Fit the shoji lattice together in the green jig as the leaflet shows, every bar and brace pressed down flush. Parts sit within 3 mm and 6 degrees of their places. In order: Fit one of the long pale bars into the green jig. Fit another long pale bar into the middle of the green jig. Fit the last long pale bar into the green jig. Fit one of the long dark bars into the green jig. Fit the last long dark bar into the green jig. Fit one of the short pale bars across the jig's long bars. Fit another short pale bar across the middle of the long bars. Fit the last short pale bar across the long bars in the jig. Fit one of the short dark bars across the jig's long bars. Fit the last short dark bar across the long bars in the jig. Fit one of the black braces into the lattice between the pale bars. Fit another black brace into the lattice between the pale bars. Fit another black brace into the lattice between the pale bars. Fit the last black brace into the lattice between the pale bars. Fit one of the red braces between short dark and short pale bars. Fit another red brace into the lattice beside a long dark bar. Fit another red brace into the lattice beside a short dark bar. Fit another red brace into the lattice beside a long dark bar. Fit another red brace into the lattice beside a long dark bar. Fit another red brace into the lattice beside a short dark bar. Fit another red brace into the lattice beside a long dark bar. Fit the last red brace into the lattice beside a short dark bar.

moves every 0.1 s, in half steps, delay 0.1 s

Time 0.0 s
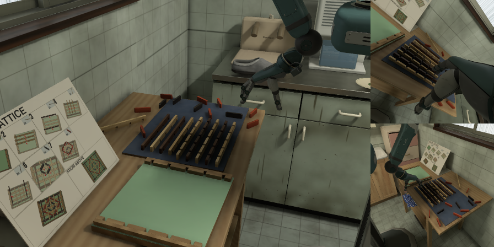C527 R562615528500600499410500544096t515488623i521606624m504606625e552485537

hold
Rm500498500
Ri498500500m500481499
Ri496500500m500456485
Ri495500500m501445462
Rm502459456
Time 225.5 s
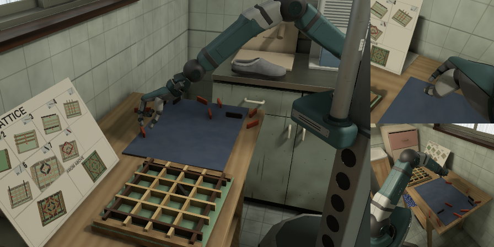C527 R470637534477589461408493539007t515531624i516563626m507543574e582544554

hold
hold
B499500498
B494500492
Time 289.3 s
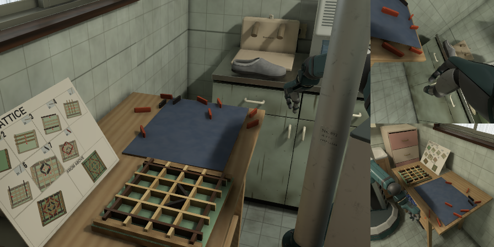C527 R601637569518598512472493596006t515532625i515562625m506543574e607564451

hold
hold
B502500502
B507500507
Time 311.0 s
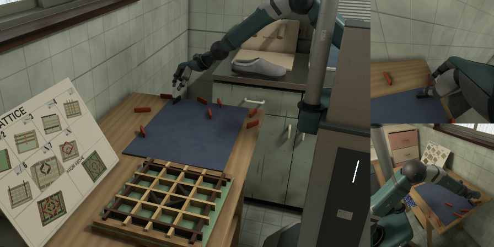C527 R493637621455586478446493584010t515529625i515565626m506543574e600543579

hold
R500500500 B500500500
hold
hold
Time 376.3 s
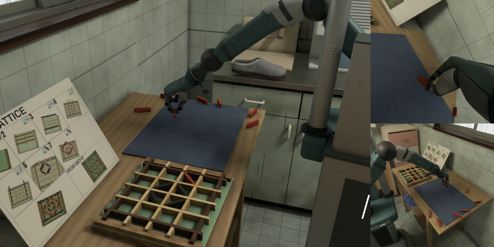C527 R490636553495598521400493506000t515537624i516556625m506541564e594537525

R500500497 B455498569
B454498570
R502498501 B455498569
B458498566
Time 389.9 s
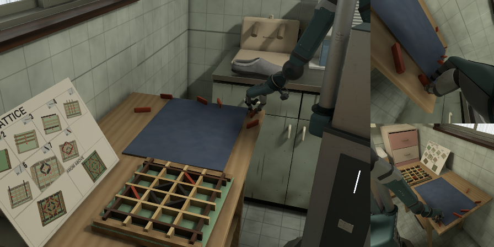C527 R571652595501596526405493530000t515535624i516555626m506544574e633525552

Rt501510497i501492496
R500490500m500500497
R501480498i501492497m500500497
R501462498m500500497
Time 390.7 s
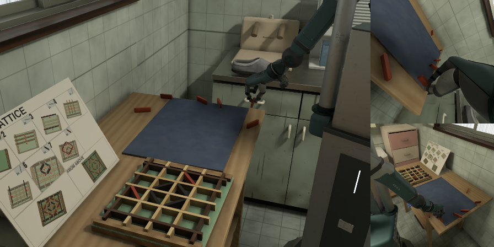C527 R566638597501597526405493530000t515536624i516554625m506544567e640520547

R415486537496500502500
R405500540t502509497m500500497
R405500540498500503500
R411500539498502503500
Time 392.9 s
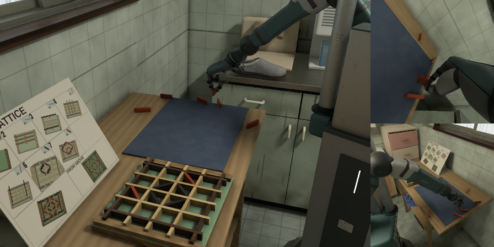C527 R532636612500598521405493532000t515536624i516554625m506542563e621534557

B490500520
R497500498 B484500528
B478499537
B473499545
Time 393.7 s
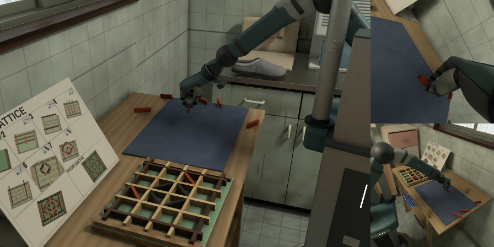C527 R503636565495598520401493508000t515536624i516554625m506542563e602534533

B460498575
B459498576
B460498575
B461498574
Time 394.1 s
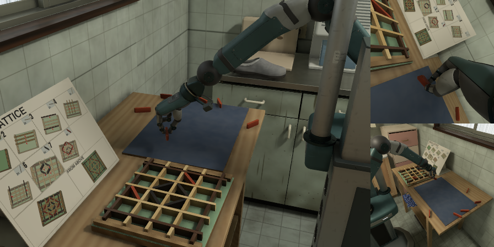C527 R484636507490598519402493482000t515536624i516554625m506542563e588534497

B463498572
B465498567
B469498560
B473499552
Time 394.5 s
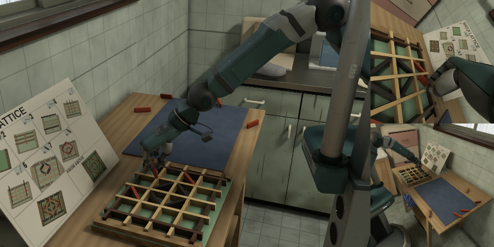C527 R480636462487598516407493464000t515536624i516554625m506542563e584534477

B478499543
B483499534
R500498503 B488500524
B493500513
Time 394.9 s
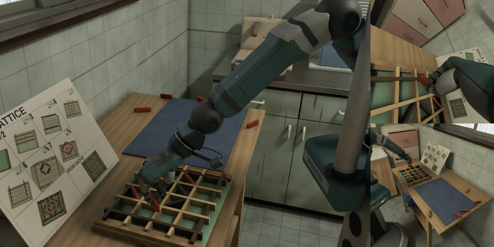C527 R483636429484598514413493451000t515536624i516554625m506542563e584534457

R500500503
hold
hold
hold
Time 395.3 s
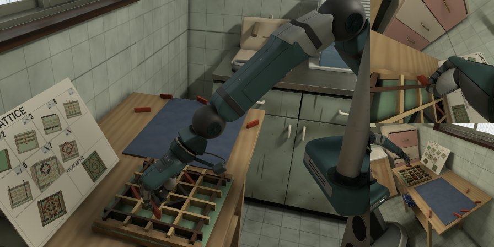C527 R483636427484598514413493451000t515536624i516554625m506542563e584534456

hold
hold
hold
hold
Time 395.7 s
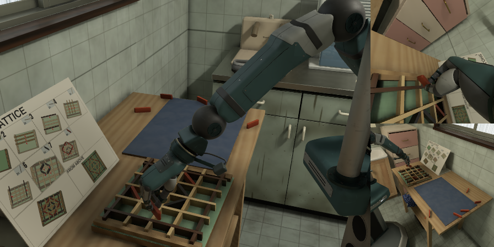C527 R483636426484598514414493450000t515536624i516554625m506542563e584534456

hold
hold
R493500512500502500500
R483500528501506498500
R475502541502508497500
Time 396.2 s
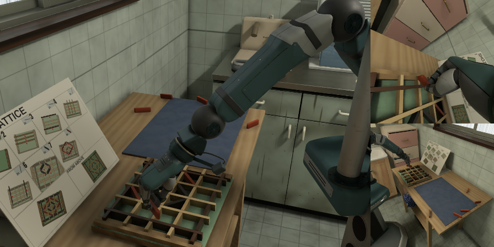C527 R482636428484598514413493451000t515536624i516554625m506542563e583534457

R471506546502508497500
R478516534501506498500
R490524520
R497522508
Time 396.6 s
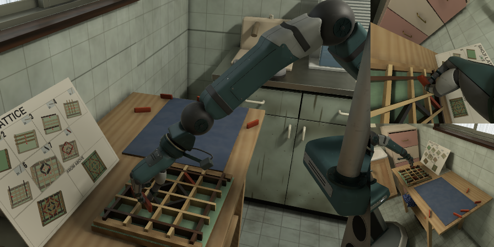C527 R478639436487598516411496455000t515536624i516554625m506542563e579538459

R500514503
hold
hold
R500500500
hold
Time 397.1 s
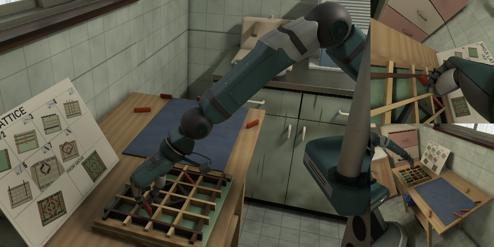C527 R477641436487598516411495455000t515536624i516554625m506542563e578538459

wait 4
R500500500
R500502500
R500504500
R501506498
R500506500
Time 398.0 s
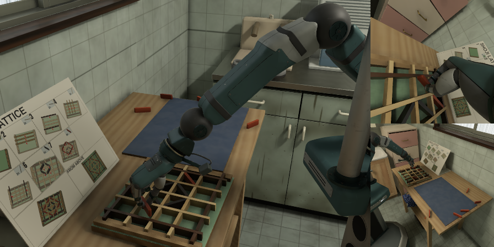C527 R477642436487598516411495455000t515536624i516554625m506542563e578539459

R500504500
hold
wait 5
R500502503
R500504503
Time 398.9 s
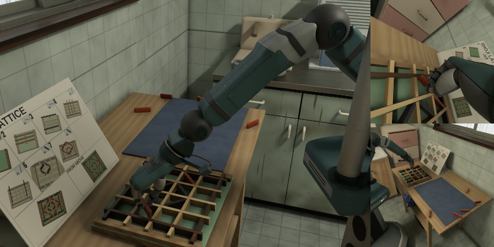C527 R477643436487598516411495455000t515536624i516554625m506542563e578539459

R500508500
R501516498
R501520498
R500516500
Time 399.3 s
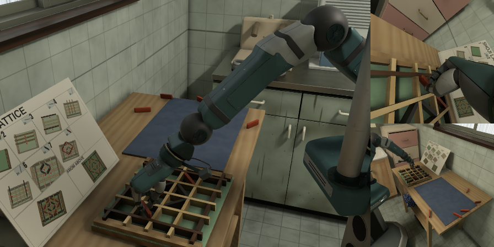C527 R477646436487598516411496455000t515536624i516554625m506542563e576541459

R500512500
hold
hold
hold
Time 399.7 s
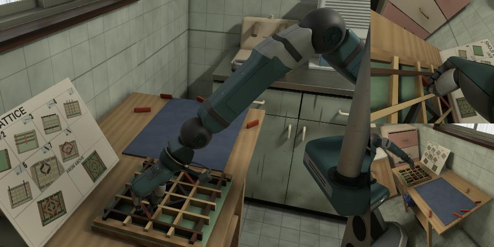C527 R477647436487598516411495455000t515536624i516554625m506542563e576541458

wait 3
Rt501504499i501496499
Rt501500500i500499500
Rt500498500i500502500
Rt500496500i499504500
hold
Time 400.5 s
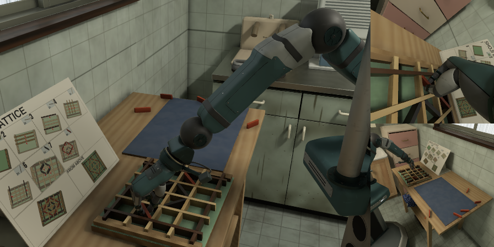C527 R477648436487598516411495455000t515534624i516557625m506542563e576541458

hold
Ri500504500m500500504
Rm500501508
hold
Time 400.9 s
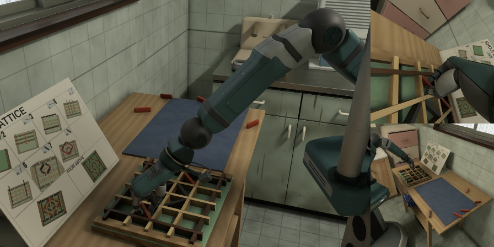C527 R477648436487598516411495455004t515532624i516560625m506542565e576541458

Rm500500504
R500494500t500499501m500500502
R500486500i499500500m500500502
R503470502m500500502
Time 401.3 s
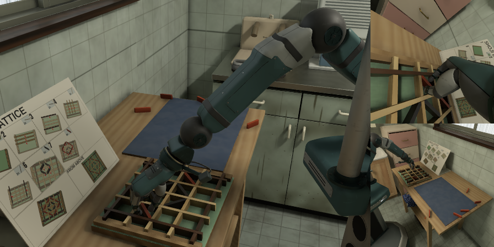C527 R477646436487598516411495455006t515531625i516562625m506542571e576541459

R505452504
R521452519502500501500m500501502
R549470544506498505500
R567486563509496507500
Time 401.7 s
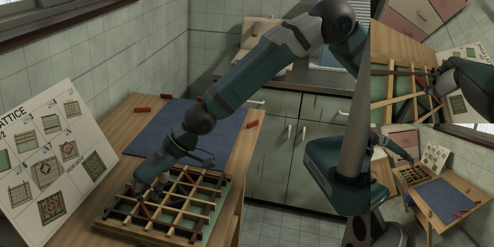C527 R482638441485597518411495455006t515531625i515563625m506543573e583533461

R572494567509498507500m500501501
R562500557508498506500m500501501
R542502541508498503500
R523502526504500501500
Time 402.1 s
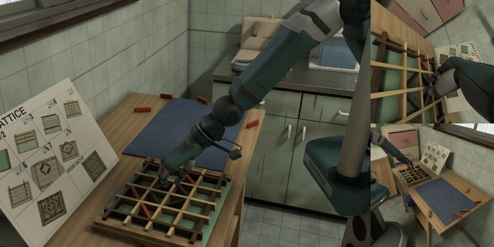C527 R495637452479595523412493453007t515531625i515563625m506543574e592526466

hold
hold
hold
R500500500 B501500499
B506500493
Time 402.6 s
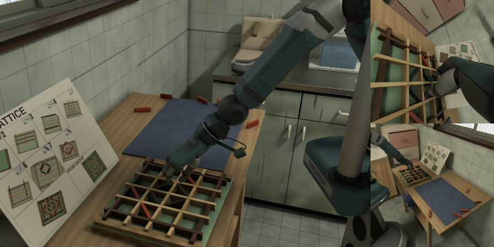C527 R496637454480595524412493453007t515531625i515562625m506544574e592526466

B516500481
B528499467
B539498454
R500498503 B548498445
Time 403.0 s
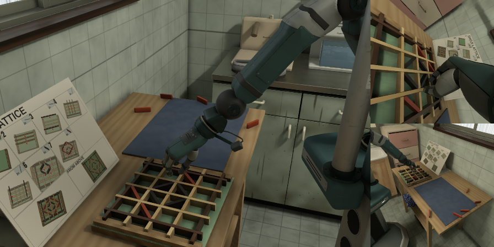C527 R496637473482595526409493459007t515531625i515562625m506544574e593526481

R502498501 B556497438
B561496430
R502500504 B564496426
B566495426
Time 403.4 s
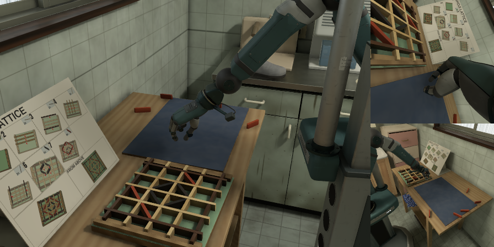C527 R502637526487595529403493478007t515531625i515562625m506544574e599526516

B565496427
B562496431
B556496437
B549497445
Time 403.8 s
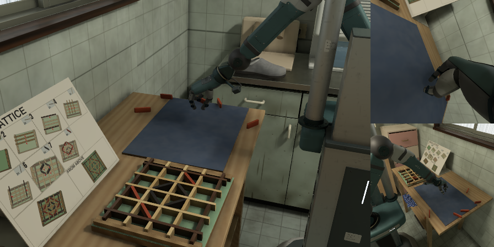C527 R517637575493595530400493497007t515531625i515562625m506544574e609526543

B540498456
R500500497 B530499467
R498500496 B519499480
hold
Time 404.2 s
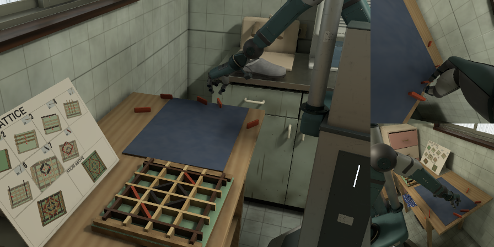C527 R536637611497595531401493512007t515531625i515562625m506544574e622526566

hold
R500498497
hold
hold
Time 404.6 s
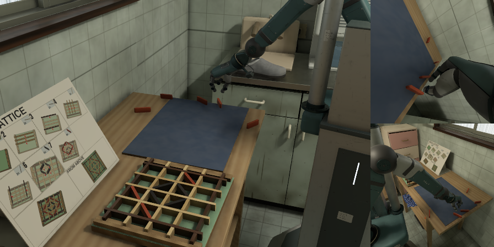C527 R536637612497595531401493512007t515531625i515562625m506544574e622526566

R500500500
hold
hold
R500500500
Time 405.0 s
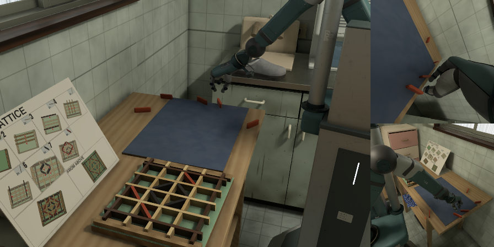C527 R537637612497595531401493512007t515531625i515562625m506544574e622526566

hold
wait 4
R505512507
R510526510
R510538510502502501500
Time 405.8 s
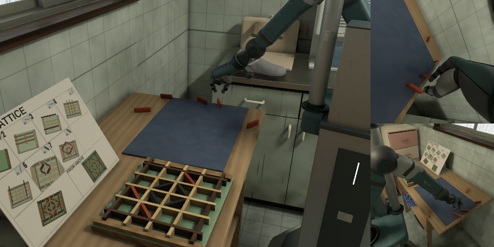C527 R537640613498595532401493513007t515531625i515562625m506544574e621527567

R507544508
R503542505
R500532503
R502520501
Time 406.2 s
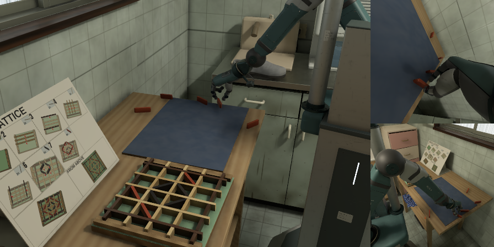C527 R538648614497595532401493514007t515531625i515562625m506544574e617531570

R503514500
hold
R500502500
hold
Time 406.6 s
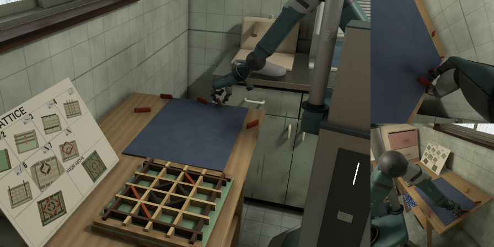C527 R538650614497595532401493514007t515531625i515562625m506544574e616531571

hold
Rt500506500i501495500
hold
Rt500507500i501495500
Rt500506499i500495500
hold
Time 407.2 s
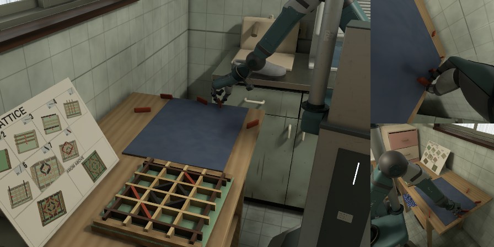C527 R538650614497595532401493514000t515537625i516558626m506544574e616532571

Rt500504498i500496498
Rt501508497i502492496m500500497
Rt501510497i502490496
R500498500t501510497m500500497
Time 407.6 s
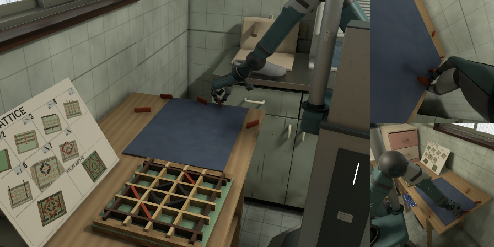C527 R538650614497595532401493514000t515538624i516557625m506544573e616532571

R500490500m500500497
R500480500m500500497
R501462498t501509497m500500497
R504448495
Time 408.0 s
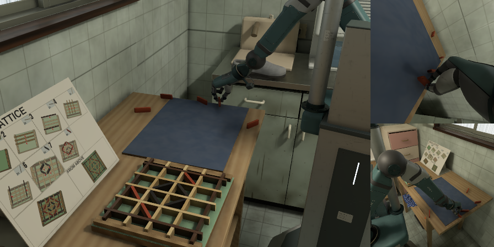C527 R538647614497595532401493514000t515539624i516557625m506544569e618529570

R517444475498498499500m500500497
R532450454497496500500
R544470431496496499500
R552490418494494501500m500500497
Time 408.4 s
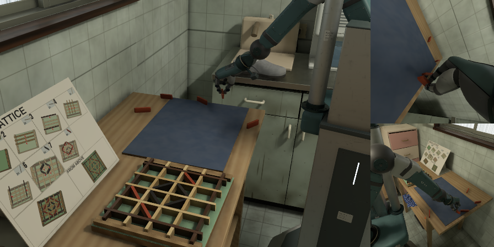C527 R542637609497595532401493512000t515539624i516557625m506544566e626524565

R552500418494494501500
R551500423496494499500
R539500441496494499500
R524502460
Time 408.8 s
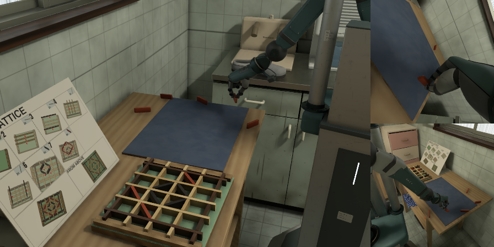C527 R553636592495596528401492508000t515539624i516557625m506544564e635518557

R508502481
R501500493498500499500
hold
hold
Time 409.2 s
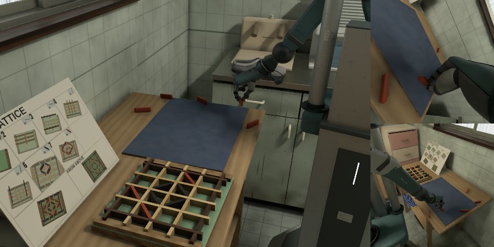C527 R556636587495596527400493507000t515539624i516557625m506544564e638517555

hold
hold
Rm499498499
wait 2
Rm500498500
hold
Rm500499501
hold
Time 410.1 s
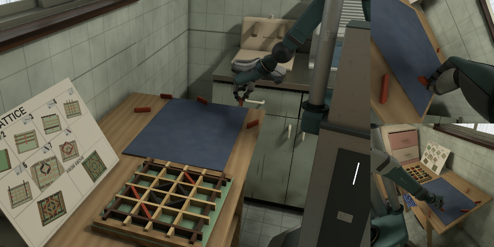C527 R556636587495596527400493507000t515539624i516557625m506541564e638517555

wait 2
B498500501
B491500505
R501500498 B481500508
B471500509
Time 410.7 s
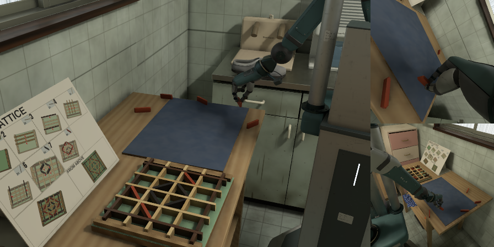C527 R552636580494596526400493504000t515539624i516557625m506541564e635517551

B462500509
B454500514
B447500519
B440500523
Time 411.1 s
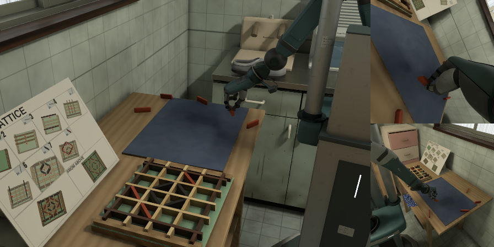C527 R541636557493596526400493498000t515539624i516557625m506541564e625517532

B436500527
B433500530
R500500497 B432499532
B431499533
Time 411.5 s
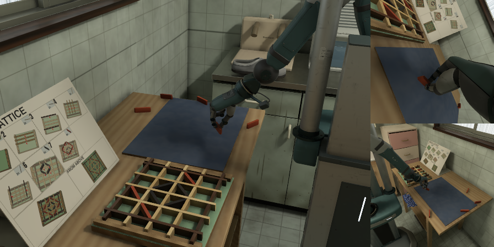C527 R526636521490596525401493489000t515539624i516557625m506541564e613517504

B433499532
B436499532
B441499530
B447500527
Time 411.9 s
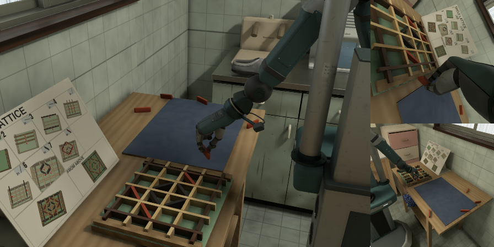C527 R516636488488596524402493481000t515539624i516557625m506541564e605517482

B454500524
B462500521
B470500517
R500498503 B481500511
